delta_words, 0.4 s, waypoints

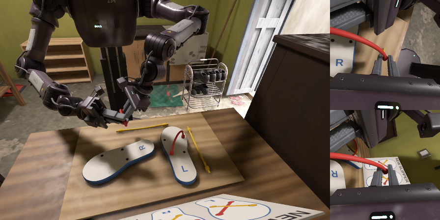R -118 334 380, 93 -6 -36, -15 -96 -25, 13. L -139 401 487, -52 85 -4, -45 -24 86, 13. Camera 511, 2 61 79, 100 -3 0

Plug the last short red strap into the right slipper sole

R left 11 down 28 near 29 tipaway 24 cw 1 tipleft 5 close 13 L left 5 down 5 near 30 tipnear 5 cw 4 close 13
